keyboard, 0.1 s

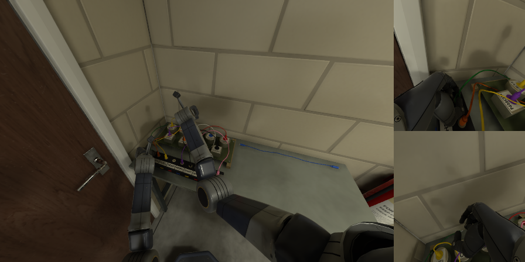R -68 433 646, -49 64 59, 77 -1 64, 10, tips 17 29 106, 18 65 108, 7 44 74, -10 40 66, -22 39 60. L -253 575 482, 25 69 67, 94 0 -35, 0, tips 16 -36 105, 18 -57 109, 7 -43 66, -10 -41 58, -21 -40 53. Base. Camera 623, 0 66 75, 100 0 0

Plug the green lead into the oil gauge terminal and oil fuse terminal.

L> r2 middle 0 0 -1
